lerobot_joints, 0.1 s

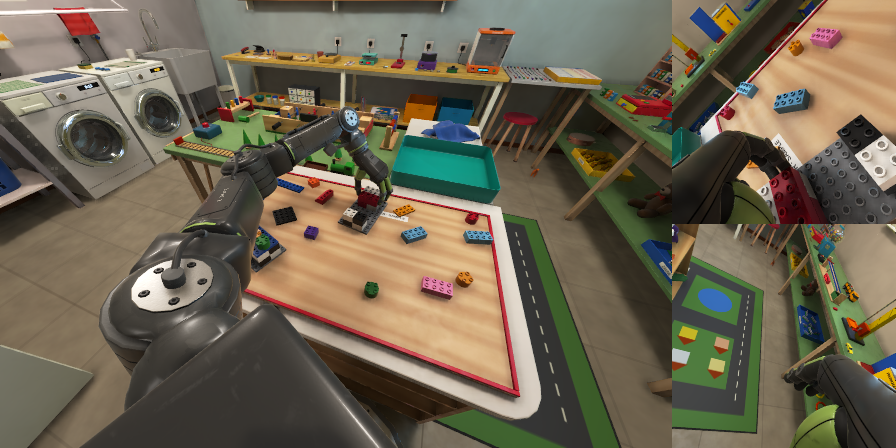R joints -9 82 53 111 87 -98 15, 355 -467 254, 0 0 -100, 100 0 0, 96, tips 15 -12 123, 21 106 124, 4 106 125, -13 107 122, -28 104 102. L joints 74 53 -64 59 110 -85 -75, 543 367 58, 2 1 -100, -22 97 0, 57, tips 15 -11 125, 23 -83 125, 6 -83 125, -10 -42 56, -22 -42 51. Torso joints 315. Base. Head 44 45. Camera 78 56 486, 50 50 -71, 70 -71 0
{"right_j1.pos": -8.7, "right_j2.pos": 82.5, "right_j3.pos": 52.8, "right_j4.pos": 110.7, "right_j5.pos": 87.5, "right_j6.pos": -98.2, "right_j7.pos": 14.8, "right_grip.pos": 100, "right_thumb_x.pos": 14.9, "right_thumb_y.pos": -12.0, "right_thumb_z.pos": 123.1, "right_index_x.pos": 21.1, "right_index_y.pos": 105.6, "right_index_z.pos": 124.2, "right_middle_x.pos": 4.0, "right_middle_y.pos": 106.3, "right_middle_z.pos": 125.3, "right_ring_x.pos": -12.5, "right_ring_y.pos": 106.7, "right_ring_z.pos": 121.6, "right_little_x.pos": -28.1, "right_little_y.pos": 104.4, "right_little_z.pos": 102.2, "left_j1.pos": 74.3, "left_j2.pos": 53.4, "left_j3.pos": -63.9, "left_j4.pos": 58.6, "left_j5.pos": 110.2, "left_j6.pos": -85.2, "left_j7.pos": -74.7, "left_grip.pos": 60, "left_thumb_x.pos": 15.0, "left_thumb_y.pos": -11.0, "left_thumb_z.pos": 124.6, "left_index_x.pos": 23.4, "left_index_y.pos": -83.2, "left_index_z.pos": 125.3, "left_middle_x.pos": 6.2, "left_middle_y.pos": -83.2, "left_middle_z.pos": 124.9, "left_ring_x.pos": -10.4, "left_ring_y.pos": -42.2, "left_ring_z.pos": 55.8, "left_little_x.pos": -22.1, "left_little_y.pos": -41.9, "left_little_z.pos": 50.7, "t1.pos": 314.8, "forward.pos": 0.0, "left.pos": 0.0, "turn_left.pos": 0.0, "pan.pos": 44.5, "tilt.pos": 45.1}

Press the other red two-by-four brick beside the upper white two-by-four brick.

{"right_j1.pos": -8.8, "right_j2.pos": 82.7, "right_j3.pos": 52.6, "right_j4.pos": 110.6, "right_j5.pos": 87.6, "right_j6.pos": -98.0, "right_j7.pos": 14.9, "right_grip.pos": 100, "right_thumb_x.pos": 14.9, "right_thumb_y.pos": -12.0, "right_thumb_z.pos": 123.1, "right_index_x.pos": 21.1, "right_index_y.pos": 105.6, "right_index_z.pos": 124.3, "right_middle_x.pos": 3.9, "right_middle_y.pos": 106.3, "right_middle_z.pos": 125.3, "right_ring_x.pos": -12.6, "right_ring_y.pos": 106.7, "right_ring_z.pos": 121.6, "right_little_x.pos": -28.2, "right_little_y.pos": 104.3, "right_little_z.pos": 102.2, "left_j1.pos": 72.5, "left_j2.pos": 53.0, "left_j3.pos": -64.2, "left_j4.pos": 57.7, "left_j5.pos": 109.9, "left_j6.pos": -84.5, "left_j7.pos": -75.6, "left_grip.pos": 44, "left_thumb_x.pos": 20.0, "left_thumb_y.pos": -56.7, "left_thumb_z.pos": 110.6, "left_index_x.pos": 22.2, "left_index_y.pos": -60.2, "left_index_z.pos": 122.3, "left_middle_x.pos": 5.2, "left_middle_y.pos": -60.2, "left_middle_z.pos": 118.9, "left_ring_x.pos": -10.7, "left_ring_y.pos": -42.3, "left_ring_z.pos": 55.7, "left_little_x.pos": -21.7, "left_little_y.pos": -41.9, "left_little_z.pos": 50.6, "t1.pos": 314.5, "forward.pos": -0.1, "left.pos": 0.2, "turn_left.pos": 0.0, "pan.pos": 44.5, "tilt.pos": 45.1}
